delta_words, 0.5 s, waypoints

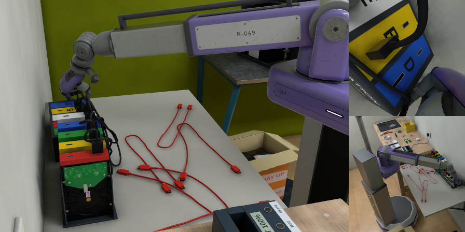R -305 539 1245, 23 81 54, -92 35 -14, 12, tips 15 26 121, 15 71 123, 7 36 86, -9 31 78, -18 32 70. Base. Camera 604, 1 43 90, 100 -2 0

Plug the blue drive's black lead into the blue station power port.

R down 1 tipaway 0 open 1t500499500i500500500m500500500r500500499l501500500 B500500500
